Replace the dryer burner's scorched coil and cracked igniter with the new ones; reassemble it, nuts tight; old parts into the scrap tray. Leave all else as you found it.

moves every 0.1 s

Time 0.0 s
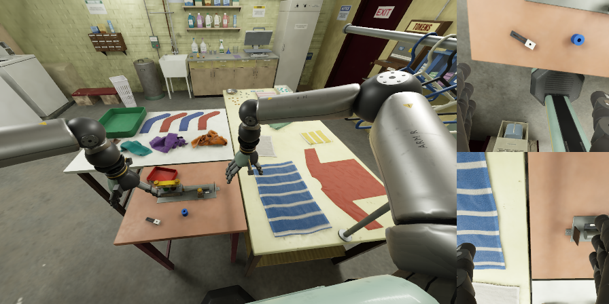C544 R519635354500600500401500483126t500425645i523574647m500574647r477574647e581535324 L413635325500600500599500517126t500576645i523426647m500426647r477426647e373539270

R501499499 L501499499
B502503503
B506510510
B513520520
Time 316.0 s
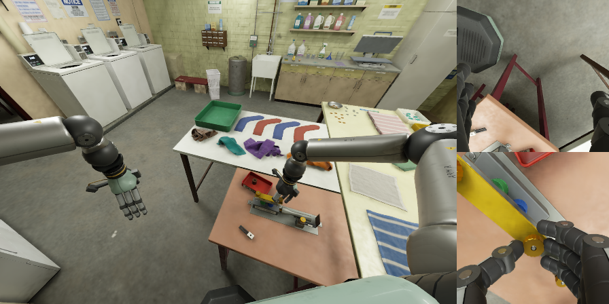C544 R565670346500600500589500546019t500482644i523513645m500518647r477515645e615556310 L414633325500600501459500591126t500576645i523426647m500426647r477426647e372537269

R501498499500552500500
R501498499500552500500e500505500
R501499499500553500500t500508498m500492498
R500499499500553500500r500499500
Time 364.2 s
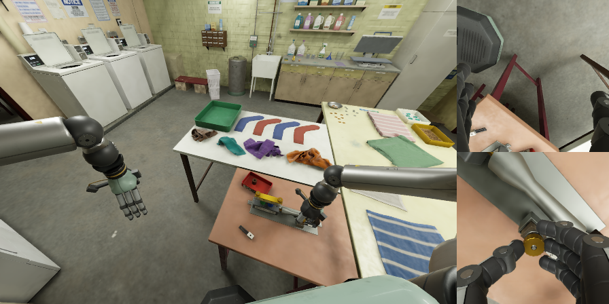C544 R590682327500600500587500549019t500482644i523513645m500519646r477513645e633563289 L413634325500600500458500591126t500576645i523426647m500426647r477426647e372537269

Rt500502499m500498499
R500500500500502500500t500499500m500501500
R500500500500506500500i500501500r500501500
R501499499500524500500t500499500i500502500m500501500r500502500
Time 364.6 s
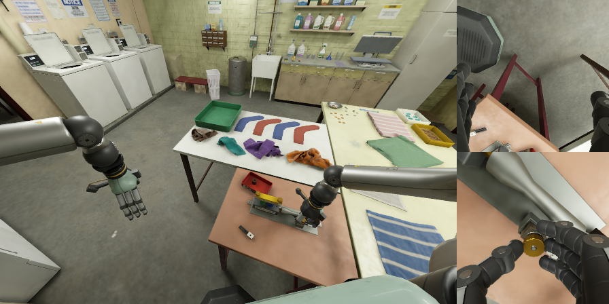C544 R590682327500600500589500545021t500481644i523513645m500520647r477513645e633563289 L413634325500600501459500591126t500576645i523426647m500426647r477426647e372537269

R501499499500544500500t500499500m500501500
R500499500500553500500t500497500i500504500m500503500r500504500
R500499500500555500500t500495500i500507501m500505500r500507501e499500502
R500499499500556500500t500494500i500507501m500503500r500507501
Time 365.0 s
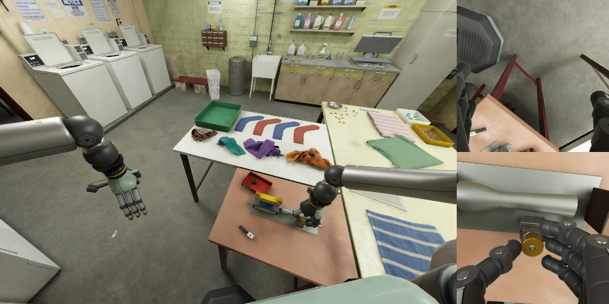C544 R590682327500600500597500474027t500478645i523517645m500522647r477517645e633564288 L413633325500600501458500591126t500576645i523426647m500426647r477426647e372537269

R499499499500555500500t500496500i500506501r500506501
R499499498500555500500t500498500i500504501r500504501
R500499499500554500500
R500499499500555500500
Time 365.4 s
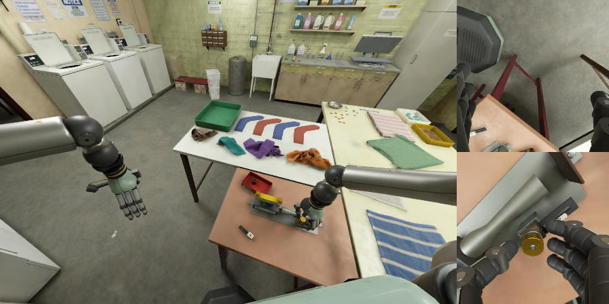C544 R590682327500600500548500412032t500474645i523523646m500524647r477523646e634565287 L413633325500600501459500591126t500576645i523426647m500426647r477426647e372537269

R500499499500556499500e499501502
R500499499500556499500i500501500
R499499499500555500500
R500500498500554500500
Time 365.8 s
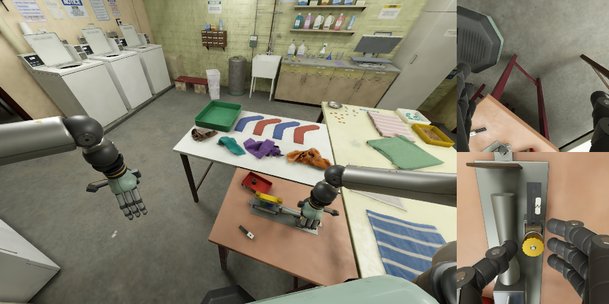C544 R590682327500600500467500406032t500474645i523524646m500524647r477523646e634566286 L413633325500600501458500591126t500576645i523426647m500426647r477426647e372537269

R500499499500554500500
R500499499500555500500e499500502
R499499499500555500500
R499499500500556500500
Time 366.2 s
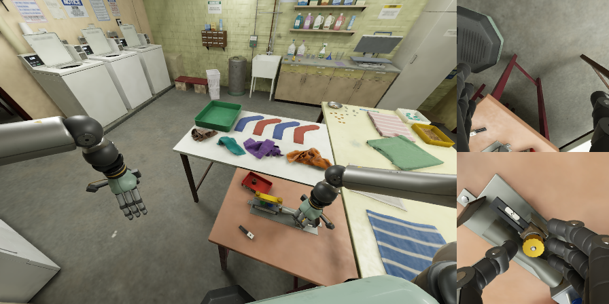C544 R590682327500600500408500460032t500474645i523524646m500524647r477523646e634567286 L413633325500600501459500591126t500576645i523426647m500426647r477426647e372537269

R500499499500554500500
R500499499500555500500
R499499499500556500500
R500499499500556500500e499502501
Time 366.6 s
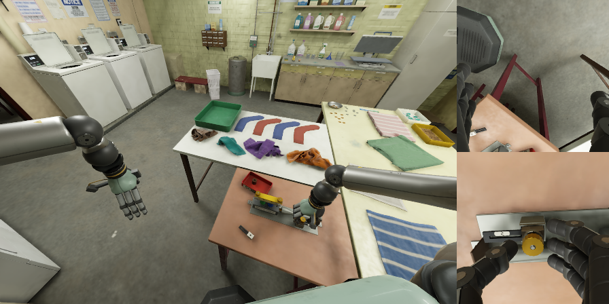C544 R590682327500600500408500539032t500474645i523524646m500524647r477523646e635568285 L413633325500600501459500591126t500576645i523426647m500426647r477426647e372537269

R500499498500555500500
R499499499500556500500
R499500499500556500500
R500499499500555500500e499500502
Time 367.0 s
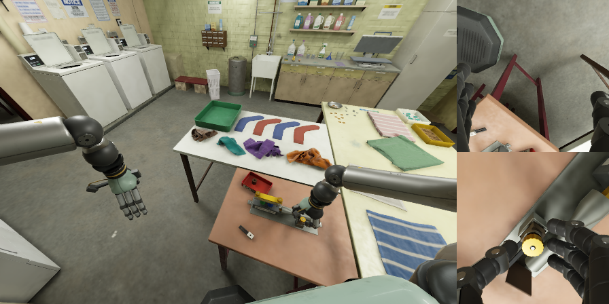C544 R590682327500600500466500594032t500474645i523524646m500524647r477523646e635569284 L413633325500600501458500591126t500576645i523426647m500426647r477426647e372537269

R500499499500555500500
R500499499500555500500
R500499498500552500500
R500499499500533500500
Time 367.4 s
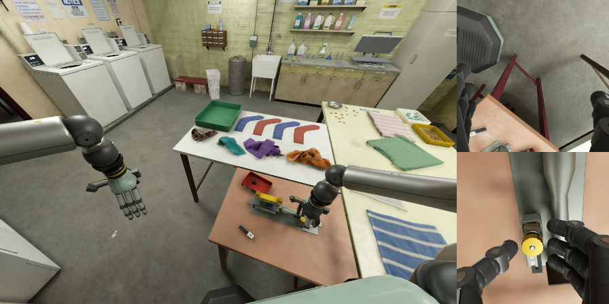C544 R590682327500600500544500590032t500474645i523524646m500524647r477523646e635569284 L413633325500600501459500591126t500576645i523426647m500426647r477426647e372537269

R500499499500512500500
hold
R499499499
Rt500501500i500499500m500498500r500499500
Rt500504500i500495500m500495500r500496500
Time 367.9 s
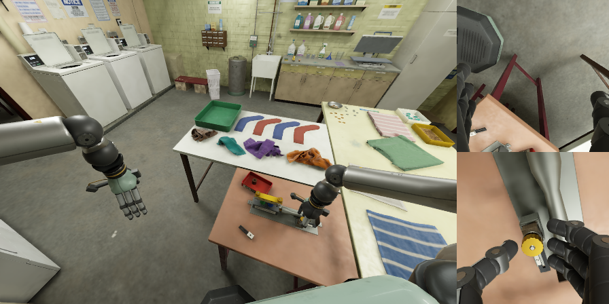C544 R590682327500600500553500585032t500474645i523524646m500523647r477523646e635570284 L413633325500600501458500591126t500576645i523426647m500426647r477426647e372537269

hold
Rt500504500i500495500m500495500r500496500
Rt500504500i500495500m500496500r500496500
Rt500504500i500497500r500496500
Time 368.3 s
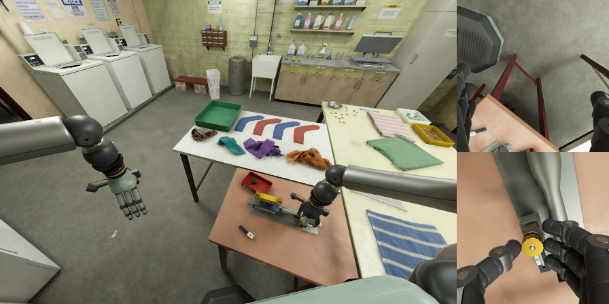C544 R590682327500600500553500585023t500478645i523518646m500519647r477519646e635570284 L413633325500600501459500591126t500576645i523426647m500426647r477426647e372537269

Rt500501500i500500499m500499500r500501500
Rt500504499i500499500m500497499r500499500
Rt500508497i500497499m500495498r500498499
Rt500509497i500496499m500494498r500496499
R500499499500497500500t500510497i500495499m500492498r500495499
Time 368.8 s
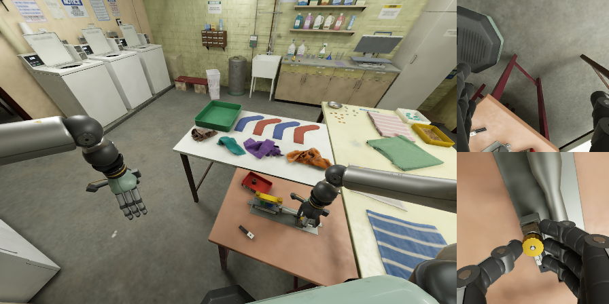C544 R590682327500600500553500585020t500481644i523515646m500518647r477516646e635570284 L413633325500600501459500591126t500576645i523426647m500426647r477426647e372537269

R500499499500479500500i500497499
R500499499500460500500
R500499500501450500500i500498499m500491497r500498499e498497504
R500499500501449500500i500498500m500490497
